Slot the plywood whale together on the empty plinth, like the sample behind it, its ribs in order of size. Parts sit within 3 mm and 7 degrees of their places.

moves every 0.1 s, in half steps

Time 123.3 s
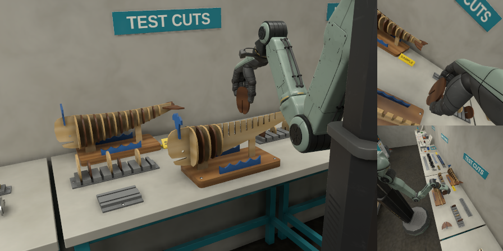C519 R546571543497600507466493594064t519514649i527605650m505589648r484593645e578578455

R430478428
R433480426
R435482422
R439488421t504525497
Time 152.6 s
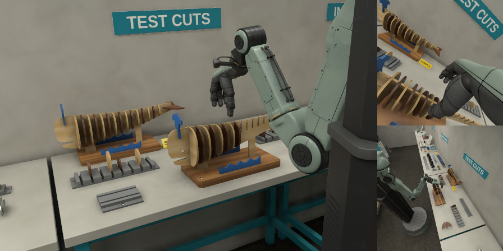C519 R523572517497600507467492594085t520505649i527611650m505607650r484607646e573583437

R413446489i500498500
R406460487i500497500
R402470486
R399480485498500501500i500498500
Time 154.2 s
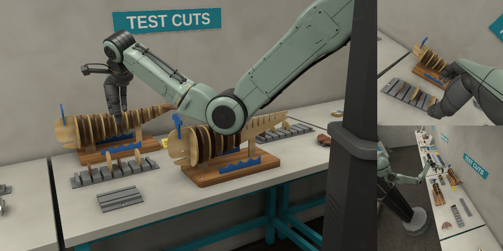C519 R436576508498600506467494594084t520505649i527608650m505607650r484608646e523558445

R446588514
R460592518
R474588519
R483576517
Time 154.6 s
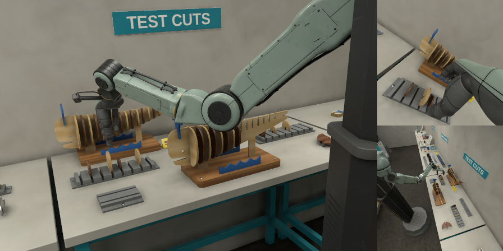C519 R428595511498600506467493594084t520505649i527608650m505607650r484608646e521556446

R492554512
R499534508
R501520507
R501510504
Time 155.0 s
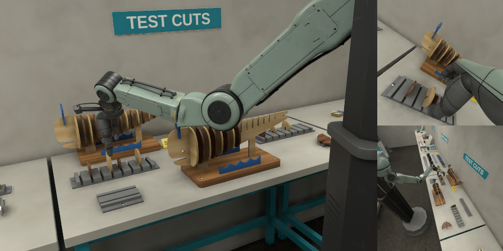C519 R427602513497600506467493594084t520505649i527608650m505607650r484608646e521556446

hold
R501502502
hold
hold
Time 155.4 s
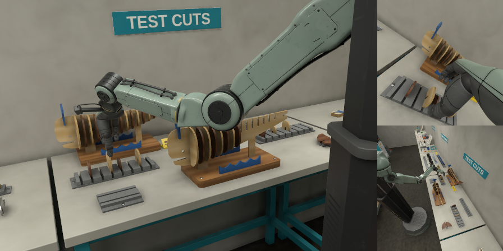C519 R427602513497600507467493594084t520505649i527608650m505607650r484608646e521556446

R503526500t500502500m500498500r500499500
R503552500t500505500i500496500m500495500r500496500
R501556502498502501500t500508500i500493500m500492500r500492500
R501542502t500510500i500490500m500490500r500490500
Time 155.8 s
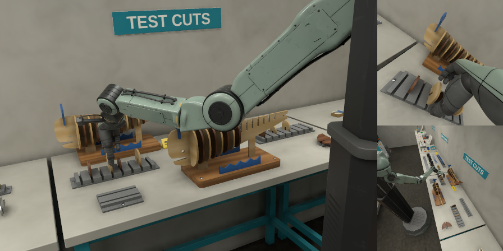C519 R427612513497600506468494594072t520511649i527602650m505601650r484602646e521556446

R500526500500500500500t500511500i500490500m500489500r500489500
R502514499t500509500i500490500m500495500r500495500
R500504500t500498500i500499500m500495500r500495500
Rt500506499i500496499m500499499r500496500
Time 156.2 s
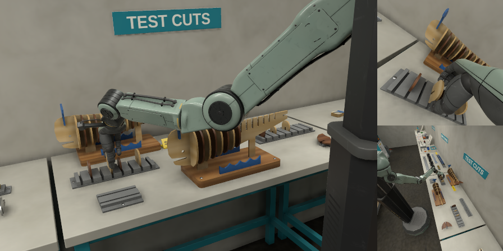C519 R427614513497600506467493594060t520515649i527596650m505592650r484593646e521556446

Rt501517498i500490499m500496499
Rt502525496i500486498m500495498
Rm500496499
Ri499482497m500495499r500497500
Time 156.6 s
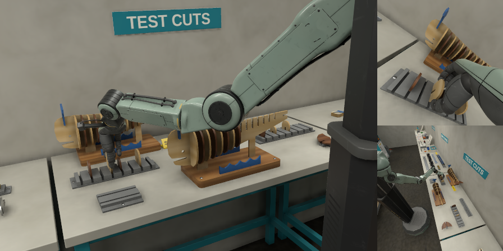C519 R427615513497600506468493594053t519521648i528598650m505587648r484590646e521556446

Rt502518497i499483498m500497500r500496500
Rt502515498i499484498m500499500
R500498500t502517497i499482498
R500494500t503522496i499480497m500499500
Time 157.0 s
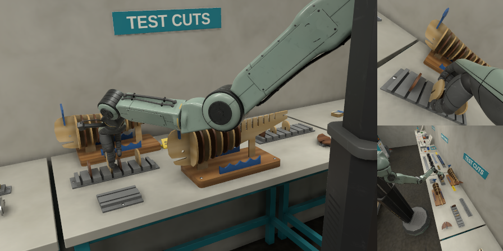C519 R427614513497600506468493594052t519520648i527598650m505585648r484587646e521556446

R500486500i500479497
R500480500t503524496i500478497m500497500r500499500
R503474500
R510458499
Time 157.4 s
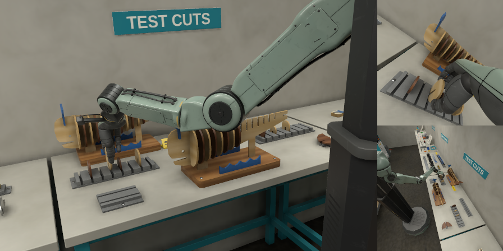C519 R427609513497600506467493594050t519521649i528598650m505582648r484586646e521556446

R517440501
R528422502
R539408503
R549406506
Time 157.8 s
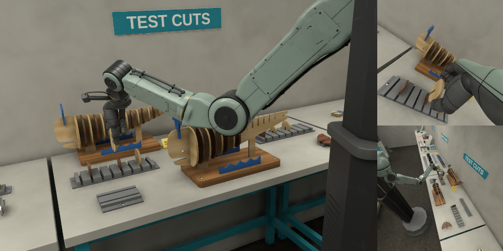C519 R435591514496600506468493594050t519521649i528598650m505582648r484586646e525559446

R558410507
R566418507t505523495
R577426508
R587438511
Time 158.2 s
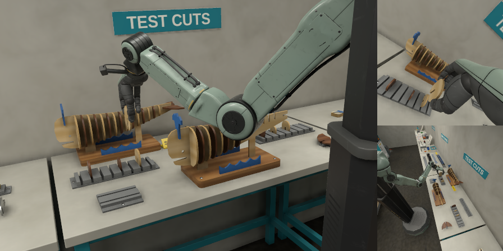C519 R450574515496600506467493594050t520521648i528598650m505582648r484586646e530563448

R594448513
R600462513
R604474512
R605486514
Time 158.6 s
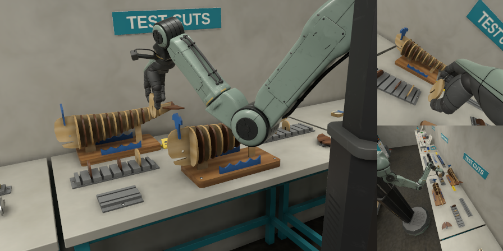C519 R472566517496600506467493594050t521521648i528598650m505582648r484586646e539568449

R607494515
R608500514
R608502514
R608502514
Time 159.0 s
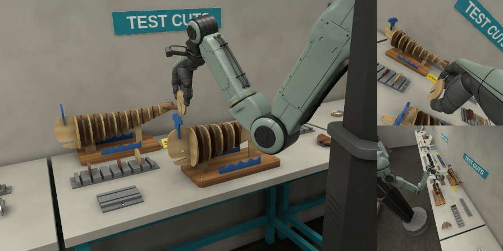C519 R496566520496600506467493594050t521521648i528598650m505582648r484586646e552574449

R608500514
R610502513
R608504511
R606508508
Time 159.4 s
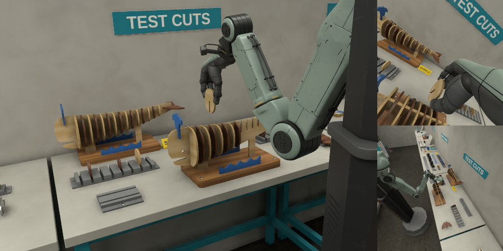C519 R520566523496600506467493594050t521521648i528598650m505582648r484586646e564578448

R603510505
R594516500
R577518495
R549516493
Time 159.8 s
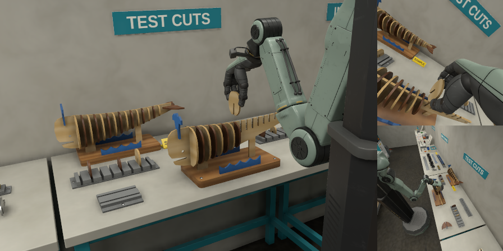C519 R539570522496600506467493594050t521521648i528598650m505582648r484586646e575582443

R528514493
R512512493
R505508496
R502504499499500498500
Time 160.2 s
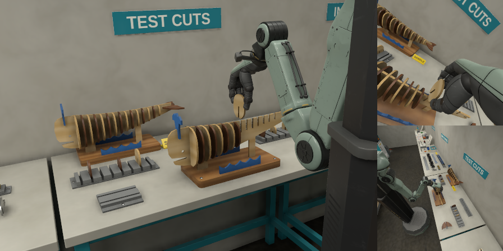C519 R542572521497600506467493594050t521521648i528598650m505582648r484586646e578583440

hold
hold
R502506499500502497500
R502512496
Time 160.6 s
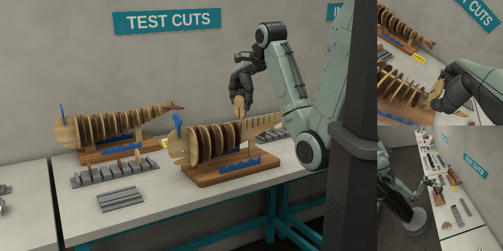C519 R542573521498600506468494595050t521521648i528598650m505582648r484586646e578583440

R500516497
R500520500
R500528500
R502536499
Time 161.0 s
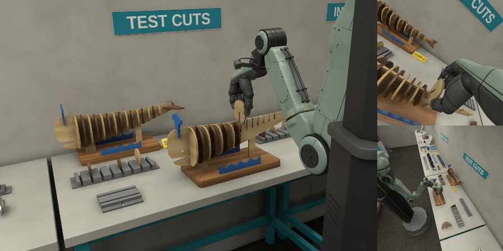C519 R542578520498600506468494595050t521521648i528598650m505582648r484586646e579584436

R502540499
R500536500
R500532500
R500526500
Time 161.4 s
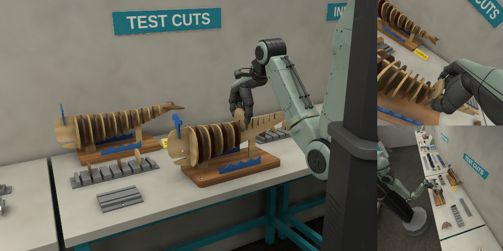C519 R542585520498600506468494595050t521521648i528598650m505582648r484586646e581585430

R500520500
R500516500
hold
hold
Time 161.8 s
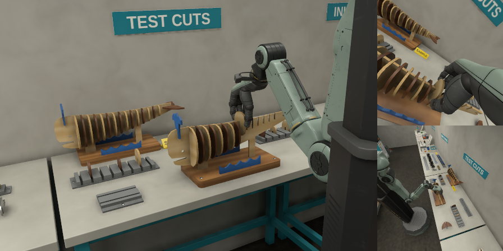C519 R542587520498600506468494595050t521521648i528598650m505582648r484586646e582586428

hold
R502522499
R502540499
R500542497
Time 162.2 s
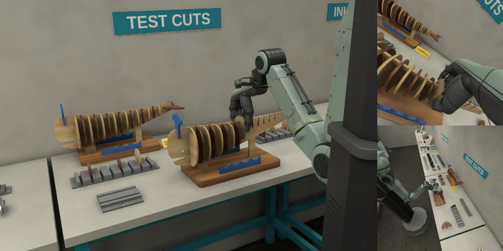C519 R542592520498600506468494595050t521521648i528598650m505582648r484586646e583586426

R500534497
R502524499501500502500
R500516500
hold
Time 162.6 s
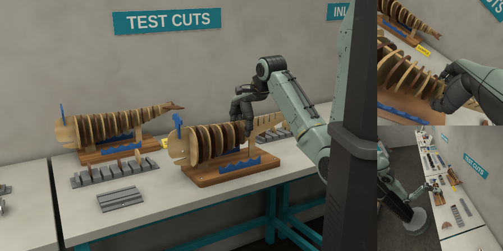C519 R542595520497600507468493595050t520521648i528598650m505582648r484586646e585586422

R500508500499500498500
hold
hold
R500506500t503517497i498483498
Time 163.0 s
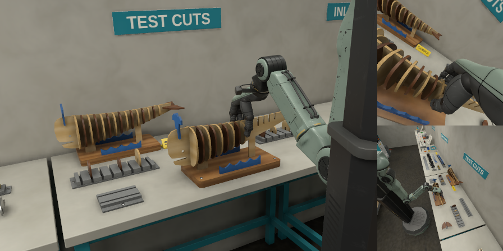C519 R542595520498600506468493595050t520521648i528598650m505582648r484586646e584586422

R500504500t501506500i499494500
R500502500t500499500i501500500
R500500500i501500500m500501500r500501500
R500492500i500501500m500502500r500502500
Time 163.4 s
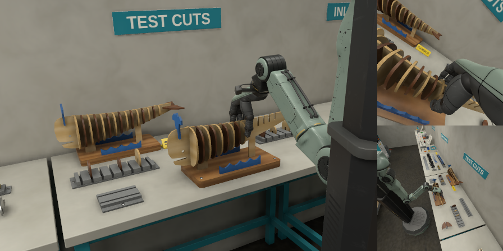C519 R542595520498600506468494595053t520519648i528600650m505583648r484586646e584586422

R501482502t500499500i500501500
R507468515t500498500i500503500m500504500r500504500
R514456530t500493500i500506500m500509501r500508500
R523446546t500491500i499509500m500517501r500513500
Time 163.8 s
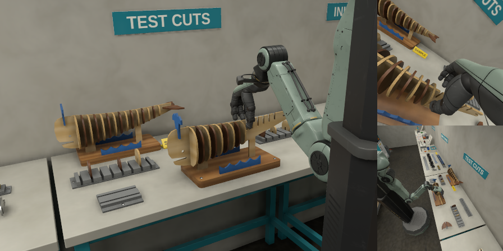C519 R544587524498600506468494595064t520515648i528605650m505590649r484593646e582586429

R530440561t499491500i499509500m500517501r500514500
R538446573i499504500r500510499
R543462579
R548484582i500498500r500502500
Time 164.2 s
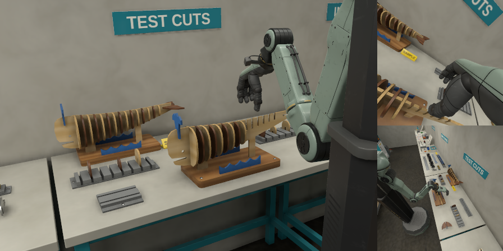C519 R553577541498600506468494595081t519508648i527611650m505604649r484605645e580581447

R549504584501500502500i500497500
R547526581i500497500
R544542578i500497500
R540552573
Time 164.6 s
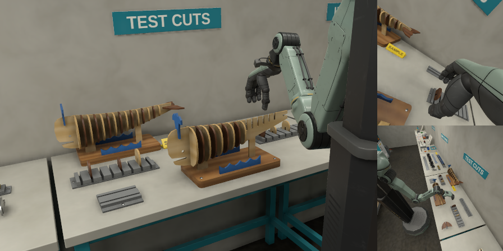C519 R564584559497600505468494594079t519507648i527607650m505604649r484606646e584577458

R539558572i500498500
R535562570
R531562568
R521556556
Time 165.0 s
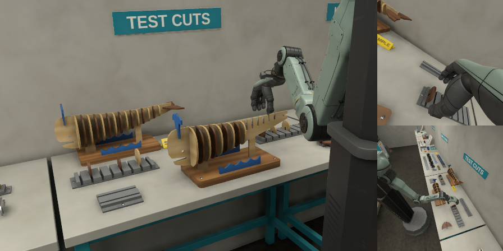C519 R571597574497600505468494594079t519507648i527606650m505605649r484606646e587574464

R509548542
R502534527
R499522514
R497514505
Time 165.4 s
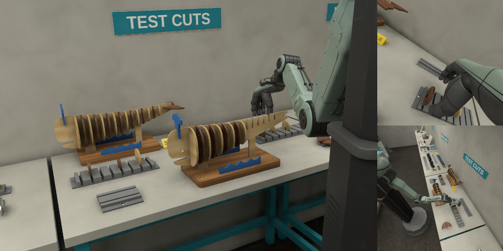C519 R572603580497600506468494594079t519507648i527606650m505605649r484606646e587573467

R497510503
hold
R498500501
hold
hold
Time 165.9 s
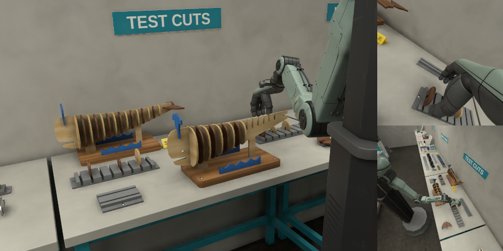C519 R572604580497600506468493594079t519507648i527606650m505605649r484606646e587573467

R500524500t500503500i500499500m500498500r500499500
R500548500t500506500i500495500m500495500r500495500
R500552500t500509500i500492500m500492500r500492500
R500540500t500511500i500490500m500490500r500490500
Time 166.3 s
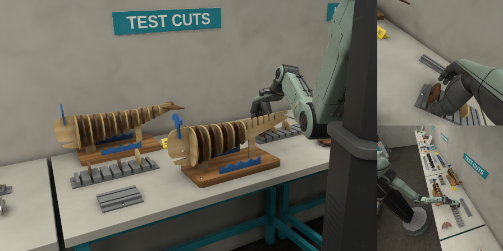C519 R572613580497600506468493594065t519514648i527599650m505598649r484600646e587574465

R500526500t500511500i500490500m500489500r500489500
R500514500t500503500i500495500m500496500r500495500
Rt500497500i501500500m500496500r500495500
Rt501507499i500495499m500499500r500496500
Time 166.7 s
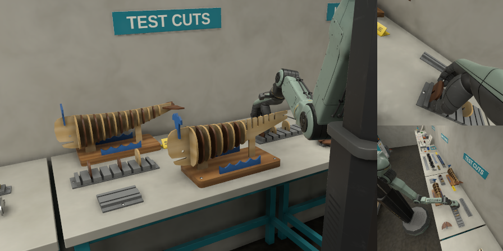C519 R572615580497600506468493594056t519518649i527595650m505590649r484591646e587574465

Rt502518497i500490498m500497499
Rt502526496i499485498m500495499
Rt502523496m500496499
Ri499481497m500495499r500498500
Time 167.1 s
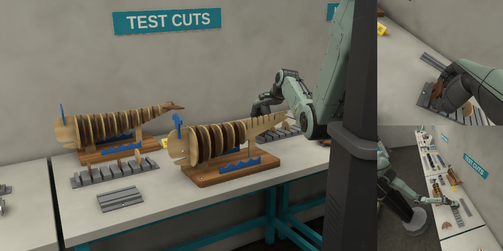C519 R572616580497600506468493594048t519524648i527596650m505585648r484588646e587574465

Rt502518497i500481498m500497500r500497500
Rt502516497i500483498m500499500
Rt502517497i500480497
R500494500t503521496i499479497m500499500
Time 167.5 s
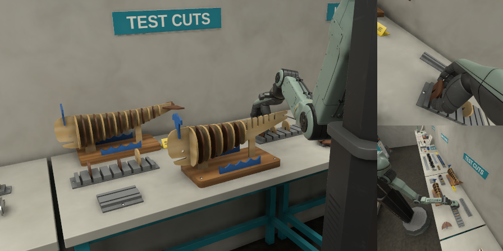C519 R572615580497600506468493595047t519523648i528596650m505584648r484585646e587574465

R500486500
R500478500t503523495i499477496m500497500r500498500
R499474496
R490468479
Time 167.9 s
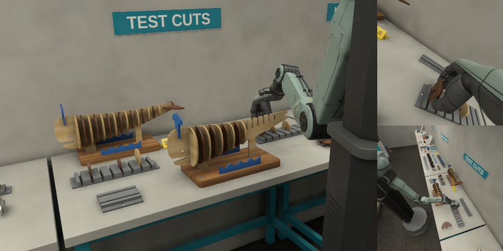C519 R571610579497600506468493594046t518523648i528595650m506581648r484584646e587574465

R481462461
R469450445
R460440434
R458436431
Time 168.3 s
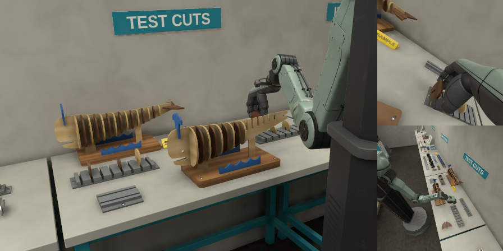C519 R564599567497600507468493594045t518524648i528595650m506581648r484583646e585577458

R457436429
R457436429
R457436429
R457438427
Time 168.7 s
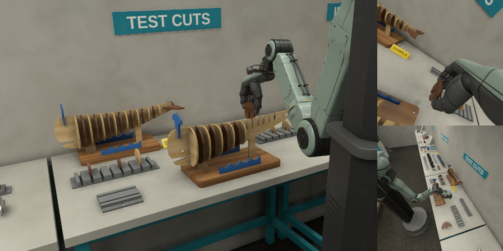C519 R555584551497600507468492595045t518524648i528595650m506581648r484583646e582580452

R458438425
R462444420t505523495
R466452416
R479468421
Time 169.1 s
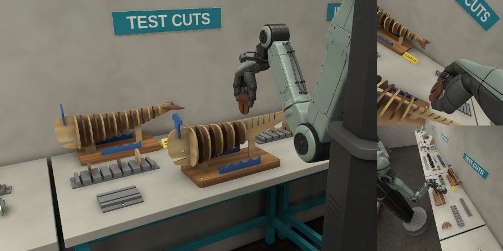C519 R547573533497600508468492594045t519523648i528595650m506581648r484583646e579581447

R490486432
R499500452
R504506473
R504508486
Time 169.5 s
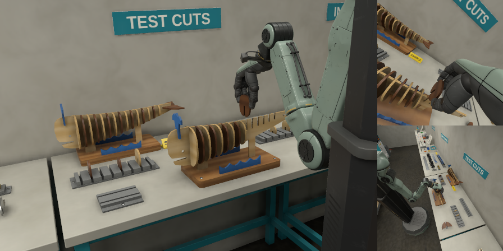C519 R547573524497600507468493594045t519523648i528595650m506581648r484583646e579583441

R502504493
R502502496
hold
hold
hold
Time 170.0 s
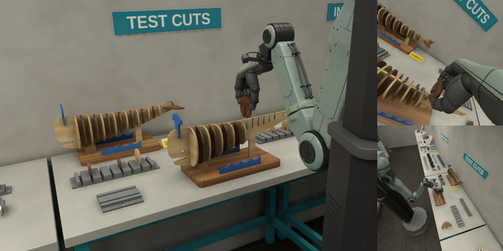C519 R547573523497600506468493594045t519523648i528595650m506581648r484583646e580583439

R500504500498502501500
R502510499
R502516499500502500500
R502522499
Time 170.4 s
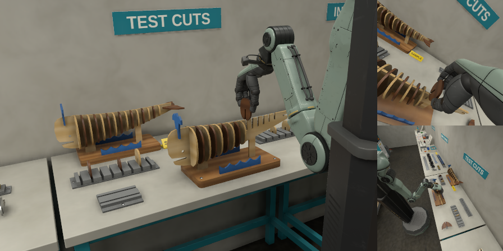C519 R547576523497600506469494595045t519523648i528595650m506581648r484583646e580584438

R500526500
R500530500
R500536500
R500536500
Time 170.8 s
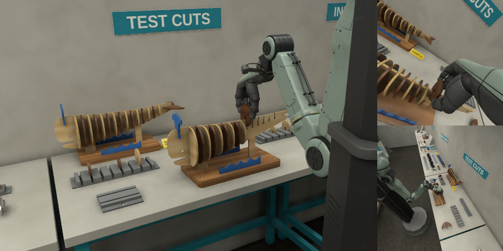C519 R547582523497600506469493595045t519524648i528596650m506581648r484583646e582585433

R500532500
R502526499
R502520499
R500516500
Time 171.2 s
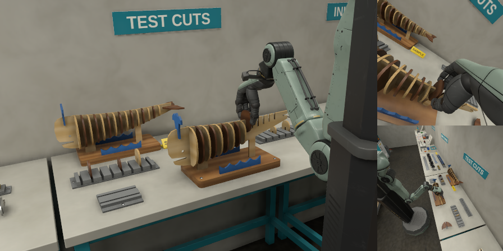C519 R547586523497600506469493595045t520524648i528596650m506581648r484583646e583586429

hold
R500506500
hold
hold
R499520498500500497500
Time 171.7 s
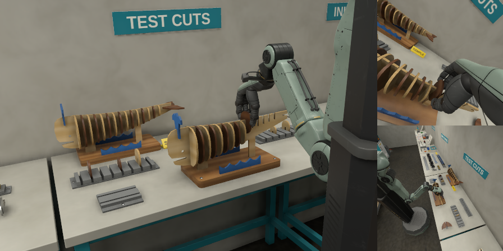C519 R547587523497600506469493595045t520524648i528596650m506581648r484583646e583586428

R500534497502500496500
R500538497
R500534497
R502524499
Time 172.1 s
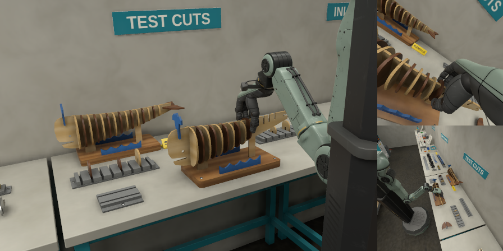C519 R547594523499600507469493595045t519524648i528596650m506581648r484583646e584586423

R500514500
R500508500
R500508500500500500500
hold
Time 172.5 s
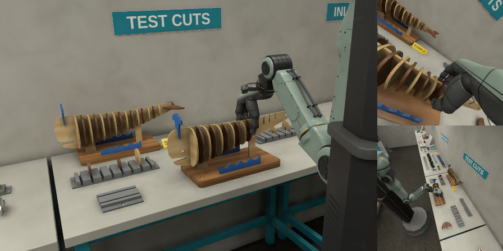C519 R547595523498600507469492595045t519524648i528596650m506581648r484583646e585586422

hold
R500506500t503517497i499482498
R500504500t501506500i499494500
R500502500t500499500i500501500
R500500500m500501500r500501500
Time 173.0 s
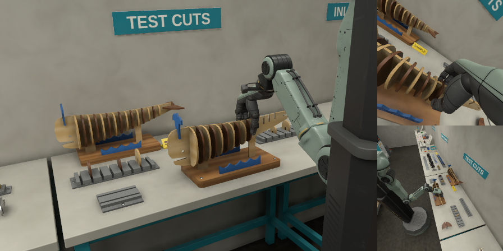C519 R547595523498600507469493595048t519522649i528597650m506581648r484583646e585586423

R500492500m500502500r500502500
R500482500t500499500i500501500
R500464500t500497500i500503500m500504500r500504500
R500454500t500493500i500506500m500509501r500508500
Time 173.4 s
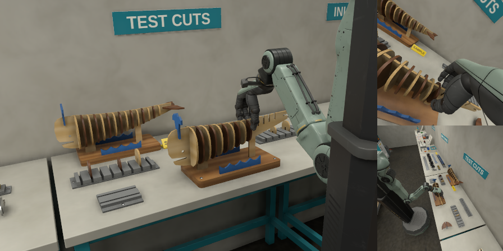C519 R547589523498600507469493595053t519520648i528600650m505584648r484587646e584586425

R500470500t500491500i500508500m500516501r500513500
R500490500t501491500i499508499m500516501r500514500
Ri499504499
Ri499500500
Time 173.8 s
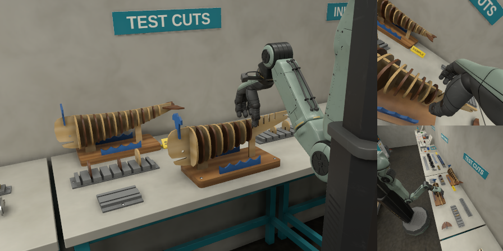C519 R547586522498600507469493595075t520510649i527608650m505601649r484602646e583586428

Rt500499500
Rt500497501i499502501m500495499r500499499
Rt500491501i497509501m500475488r500482495
Rt500484500i495514499m501459467r501457476
Rt500484499i494513498m502461450r502450448
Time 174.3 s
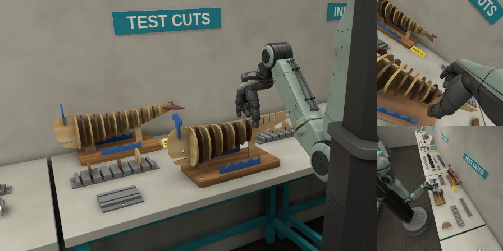C519 R547586523498600507469493595076t520500649i524616651m506574635r484580638e583586428

Rt500487498i496509498m502478460r503468444
Rm501493480r502490466
Rm501497492r501499489
Rm500500494r500501495
